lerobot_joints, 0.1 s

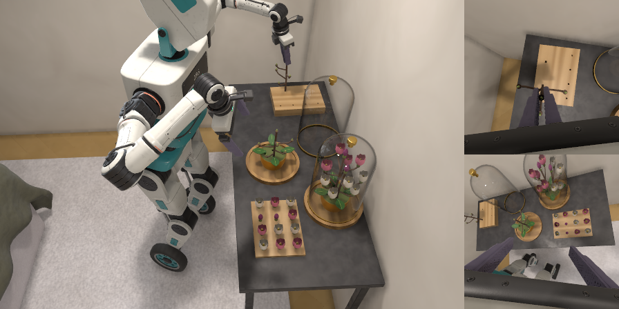R joints 126 63 -85 114 -57 90 -129, 385 -191 446, 21 37 -90, 18 -92 -34, 128. L joints 89 101 -85 118 81 -86 58, 350 520 220, 19 15 -97, 66 -75 1, 11. Torso joints 386. Base. Camera 677 -1008 1336, -24 61 -75, 93 36 -1
{"right_j1.pos": 125.5, "right_j2.pos": 62.8, "right_j3.pos": -85.5, "right_j4.pos": 113.9, "right_j5.pos": -57.4, "right_j6.pos": 89.7, "right_j7.pos": -129.2, "right_grip.pos": 100, "left_j1.pos": 89.0, "left_j2.pos": 101.2, "left_j3.pos": -85.1, "left_j4.pos": 118.0, "left_j5.pos": 80.7, "left_j6.pos": -85.6, "left_j7.pos": 58.3, "left_grip.pos": 8, "t1.pos": 385.5, "forward.pos": 0.0, "left.pos": 0.0, "turn_left.pos": 0.0}

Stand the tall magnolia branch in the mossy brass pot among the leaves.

{"right_j1.pos": 125.5, "right_j2.pos": 62.8, "right_j3.pos": -85.5, "right_j4.pos": 113.9, "right_j5.pos": -57.4, "right_j6.pos": 89.7, "right_j7.pos": -129.2, "right_grip.pos": 100, "left_j1.pos": 90.4, "left_j2.pos": 100.6, "left_j3.pos": -81.6, "left_j4.pos": 117.6, "left_j5.pos": 82.6, "left_j6.pos": -90.0, "left_j7.pos": 57.7, "left_grip.pos": 6, "t1.pos": 385.5, "forward.pos": 0.0, "left.pos": 0.0, "turn_left.pos": 0.0}
